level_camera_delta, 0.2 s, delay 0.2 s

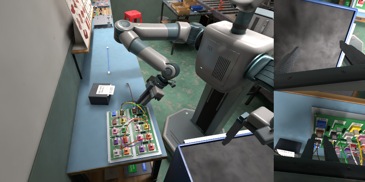R 6 638 545, -57 82 -10, 16 0 -99, 25. L 309 446 170, 0 100 0, -47 0 88, 128. Base. Camera 1509, -1 70 72, 100 1 0

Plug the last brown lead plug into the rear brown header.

R513454527494525491502 L500500500 B500500500
